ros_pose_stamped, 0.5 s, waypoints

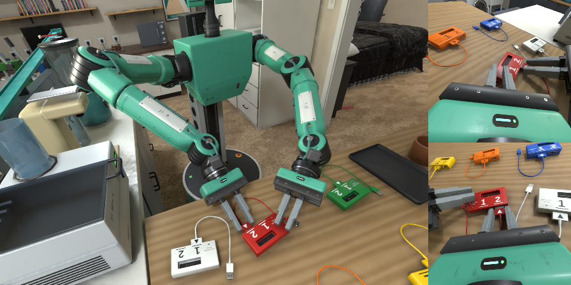R 760 -338 20, 84 3 -54, 2 -100 -1, 25. L 819 -265 33, 39 -84 -38, -91 -42 -1, 14. Camera 1013 -509 483, -73 34 -59, 48 87 -9
right_pose: {position: {x: 0.7603, y: -0.3375, z: 0.0201}, orientation: {x: -0.876, y: -0.008, z: -0.482, w: 0.011}}
right_gripper: {position: 0.0248}
left_pose: {position: {x: 0.8186, y: -0.2650, z: 0.0334}, orientation: {x: 0.699, y: -0.451, z: 0.471, w: 0.294}}
left_gripper: {position: 0.0138}

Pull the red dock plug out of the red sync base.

right_pose: {position: {x: 0.7740, y: -0.3382, z: 0.0177}, orientation: {x: -0.876, y: -0.009, z: -0.483, w: 0.012}}
right_gripper: {position: 0.0000}
left_pose: {position: {x: 0.8158, y: -0.2679, z: 0.0114}, orientation: {x: 0.707, y: -0.460, z: 0.454, w: 0.287}}
left_gripper: {position: 0.0139}
